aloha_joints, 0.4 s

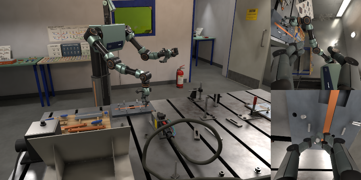R joints 42 -3 40 0 -84 -146, 609 -204 51, -4 3 -100, -85 53 5, 0, tips 0 -9 145, 12 10 147, -12 5 146. L joints 30 19 74 107 -99 100, 546 144 370, -6 -100 -4, -7 -3 100, 64, tips 0 41 146, 12 -40 147, -12 -40 147. Torso joints 848. Base. Camera 1449 -1417 707, -58 74 -34, 80 60 -4
[0.521, 0.326, 1.295, 1.863, -1.729, 1.752, 0.51, 0.000, 0.041, 0.146, 0.012, -0.040, 0.147, -0.012, -0.040, 0.147, 0.734, -0.044, 0.699, 0.002, -1.470, -2.552, 0.00, 0.000, -0.009, 0.145, 0.012, 0.010, 0.147, -0.012, 0.005, 0.146, 0.848, 0.000, 0.000, 0.000]

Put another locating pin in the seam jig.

[0.521, 0.326, 1.294, 1.863, -1.729, 1.752, 0.51, 0.000, 0.041, 0.145, 0.012, -0.040, 0.147, -0.012, -0.040, 0.147, 0.745, -0.043, 0.647, 0.003, -1.429, -2.553, 0.00, 0.000, -0.006, 0.144, 0.012, 0.005, 0.145, -0.012, 0.004, 0.146, 0.848, 0.000, 0.000, 0.000]
